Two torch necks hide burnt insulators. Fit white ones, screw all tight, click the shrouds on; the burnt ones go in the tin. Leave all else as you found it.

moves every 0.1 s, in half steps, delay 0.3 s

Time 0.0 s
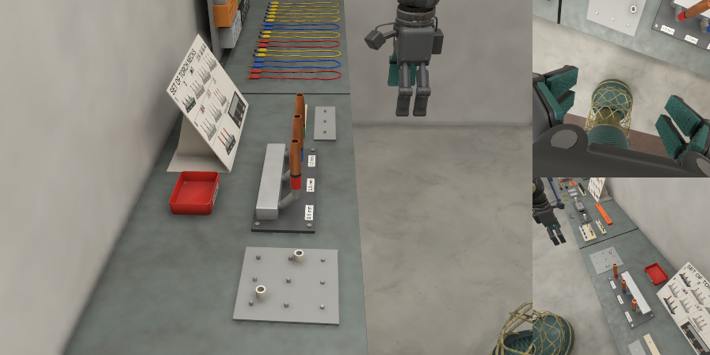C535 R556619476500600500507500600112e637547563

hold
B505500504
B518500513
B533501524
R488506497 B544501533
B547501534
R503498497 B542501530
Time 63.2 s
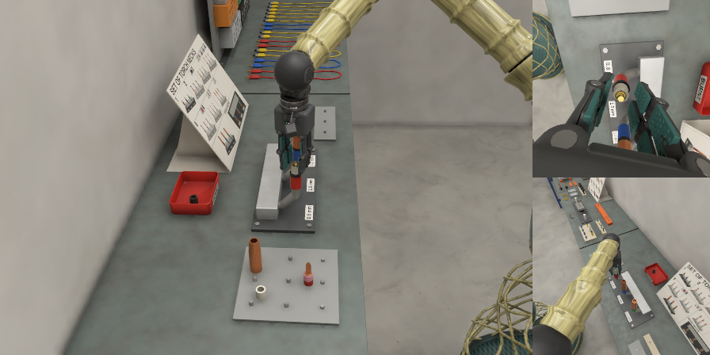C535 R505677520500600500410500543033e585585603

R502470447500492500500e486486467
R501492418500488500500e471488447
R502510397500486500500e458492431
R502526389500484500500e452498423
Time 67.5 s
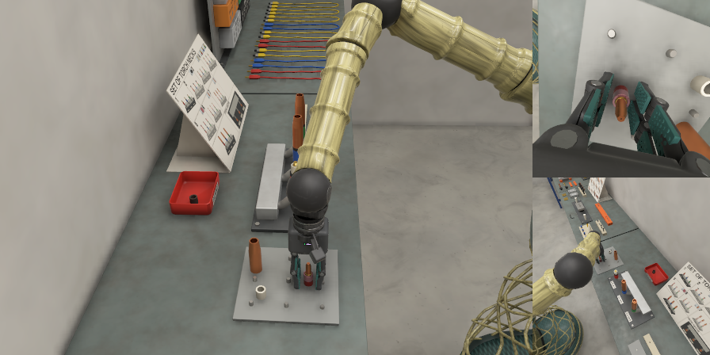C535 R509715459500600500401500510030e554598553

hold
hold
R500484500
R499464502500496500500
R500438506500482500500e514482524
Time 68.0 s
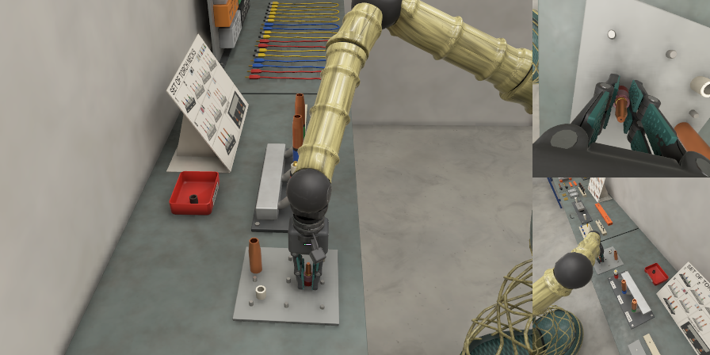C535 R509715459500600500401500510017e554598553

R502418515500464500500e518484540
R500404533500440500500e522486559
R499400551501420498500e526492575
R498408572502408499500e527502588
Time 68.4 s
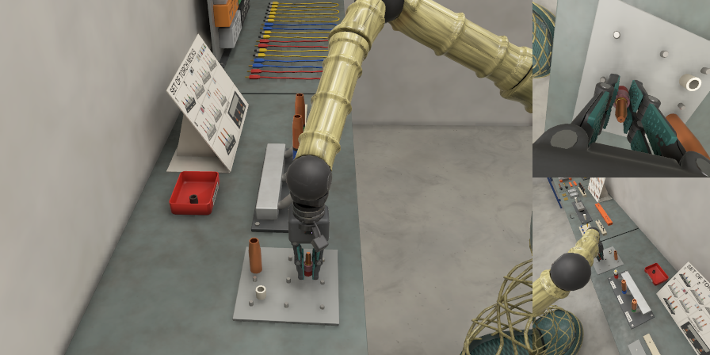C535 R509703460499600500400499497017e557595558

R496422586502404501500e530510597
R495434596502406501500e532516599
R496444602502406501500e534524598
R495454606502406499500e537528597
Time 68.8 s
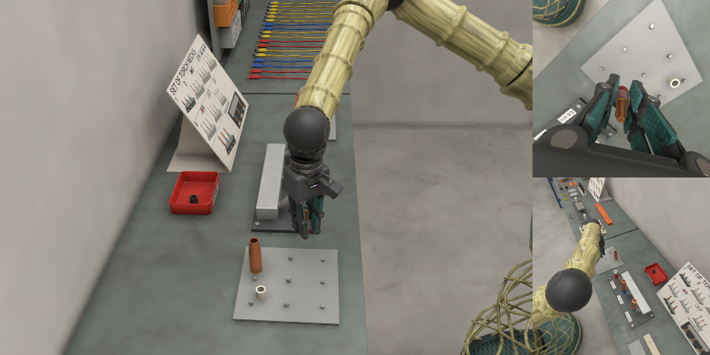C535 R508684474499600500422499437017e563594577

R494460608502408499500e536530590
R494466608502410499500e539532587
R497474607502410501500e539534581
R496488594502416501500e534536569
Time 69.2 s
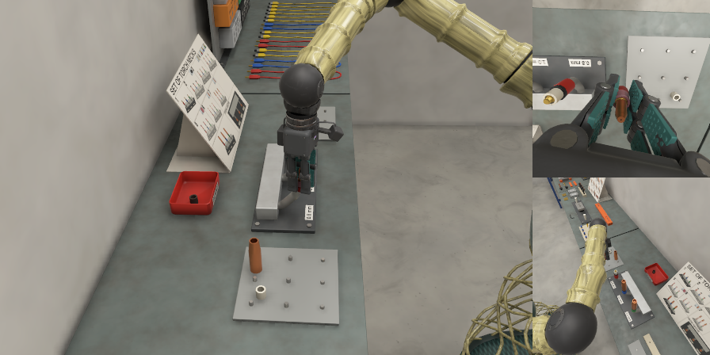C535 R507673497500600500481500402017e570600598

R497502576502426499500e527534555
R498520547502448499500
R498526522502472501500
R500518506500488500500
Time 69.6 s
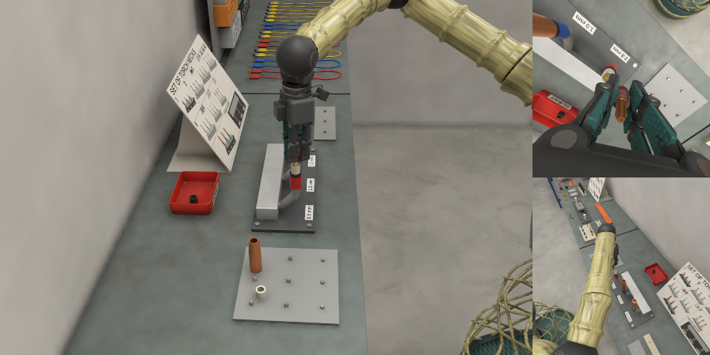C535 R506670517500600500541500409017e578607613

R502508501500496500500
hold
hold
hold
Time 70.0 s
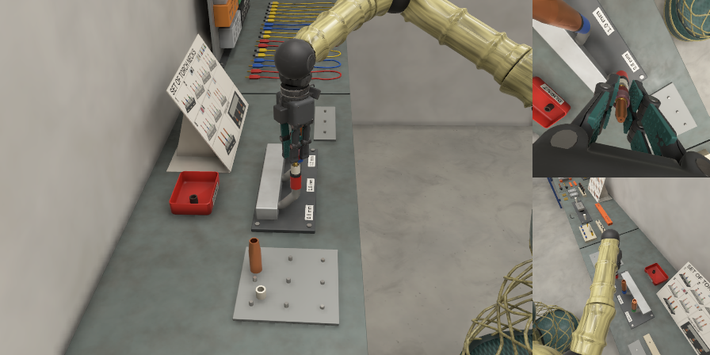C535 R506674520500600500553500415017e578610616

hold
hold
R501498498
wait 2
R499504498
R499510496
R501512498
R501510498500504500500
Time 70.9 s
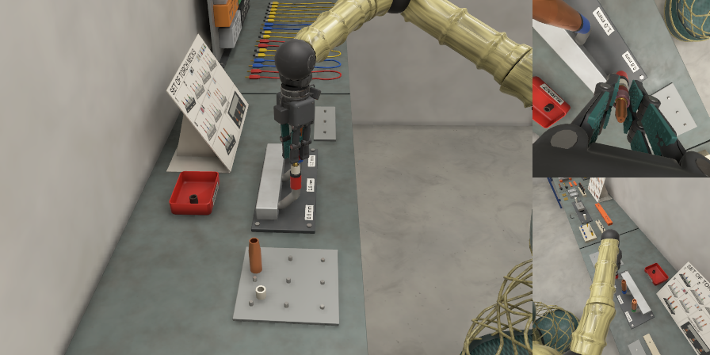C535 R506674520500600500553500415017e578610616

R501506498500522500500
R501504498500546500500e502496501
R501504498500574500500
R501504498498596499500
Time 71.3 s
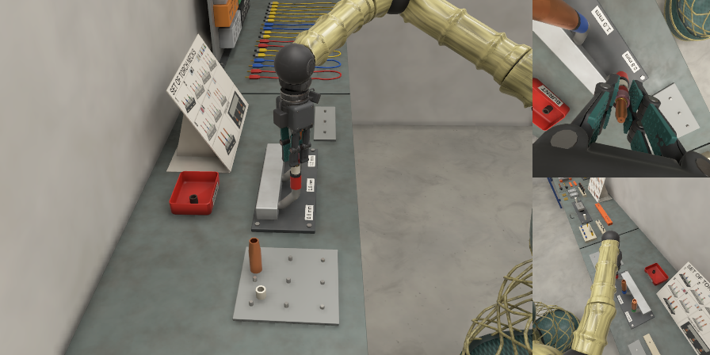C535 R505676520500600500547500412017e578610615

R501504498498606499500e506478493
R501504498498608499500
R501504498498608499500e508478494
R501504498498606499500
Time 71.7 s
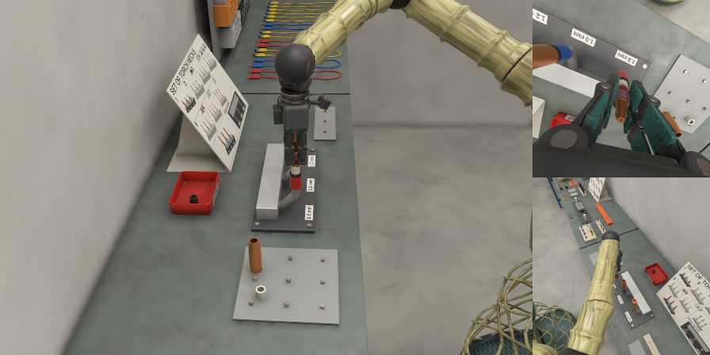C535 R505676520500600500494500400017e578607614

R501504498498608499500e508476492
R501504498498608499500
R501504498498608499500e509474490
R501504498499608502500
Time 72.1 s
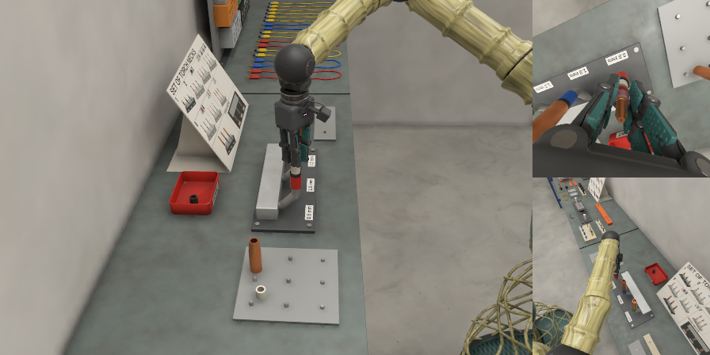C535 R505676520500600500418500442017e580600611

R501504498500608500500e508470486
R501504498498608499500
R501504498499608502500e511468482
R501504498500608500500
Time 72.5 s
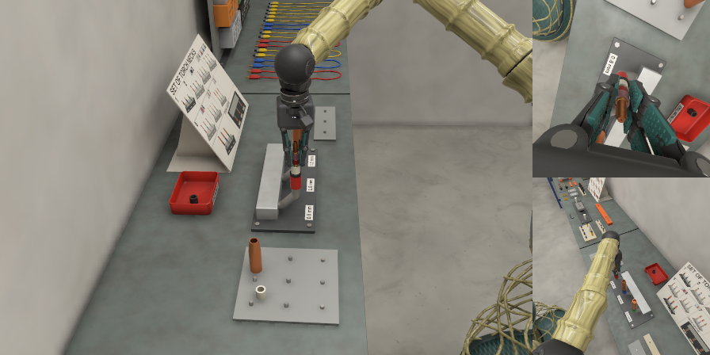C535 R505676520500600500402500518017e582593608

R501504498498608499500e511462476
R501504498500610500500e512460472
R501504498500612500500
R501504498498612499500e514456464
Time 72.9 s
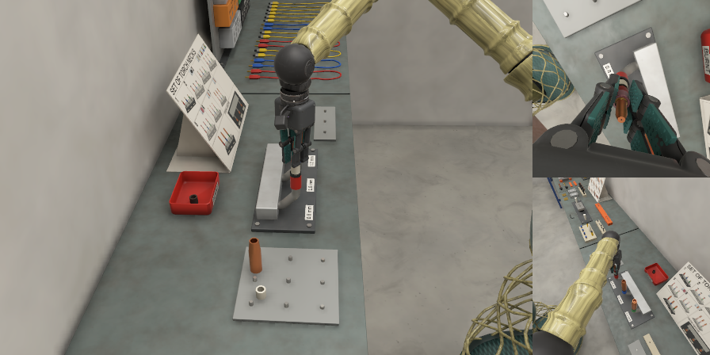C535 R505676520500600500444500583017e585585604

R501504498500612500500e512456464
R501504498500614500500
R501504498498614499500e515452452
R501504498500612500500
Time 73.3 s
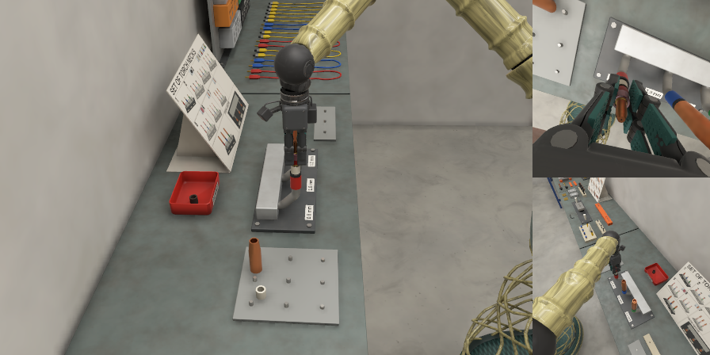C535 R505676520500600501523499597017e588576596

R501502498500614500500e517452442
R501500498500614500500
R501496498500612500500e520452431
R501494498500612500500
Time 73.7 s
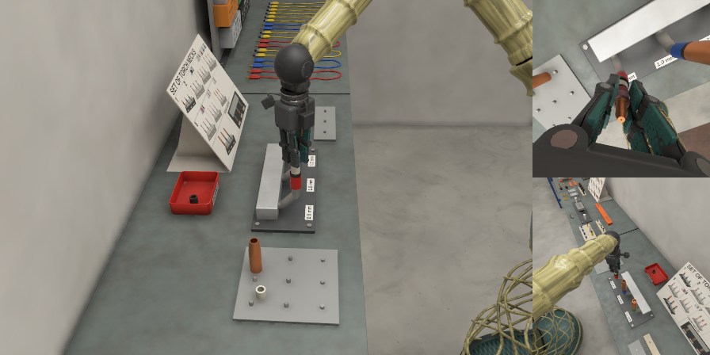C535 R505676520500600500588500547017e591565585

R501492498500596500500e517460434
R501492498500552500500
R501492498500516500500
hold
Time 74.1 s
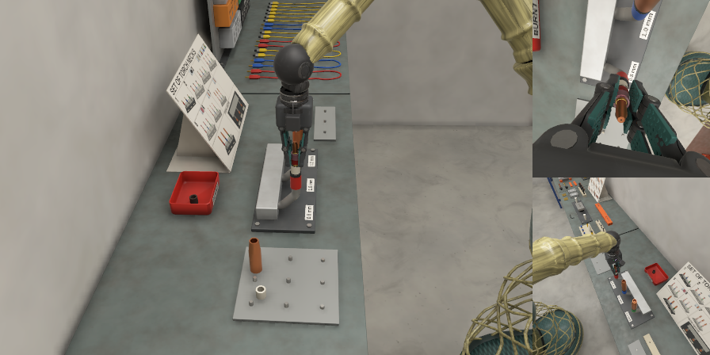C535 R505676520500600500596500470017e595556570

hold
R501496498500476500512
R501498498500450500500
R501498498500422500500e489532559
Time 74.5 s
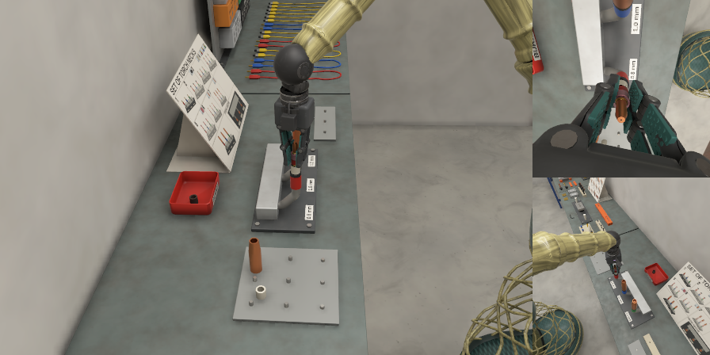C535 R505676520500600500593500464017e596555568

R501498498500400500500
R501502502500390500500e482550576
R499502502500388500500
R501502498500388500500e481554565
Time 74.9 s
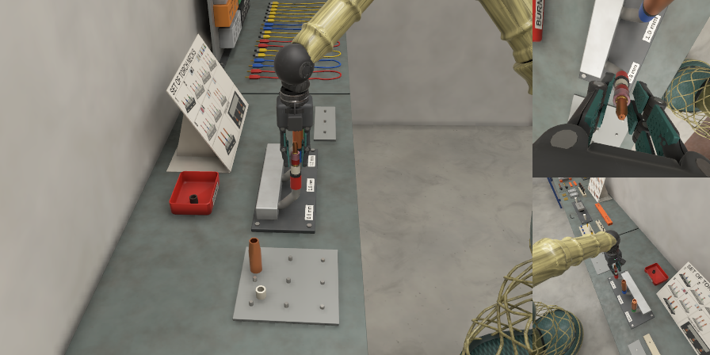C535 R505675519500600500599500516029e593561579

R501500498500388500500
R500500500500388500500e484554554
R500500500500388500500
R501502498500390500500e485550542
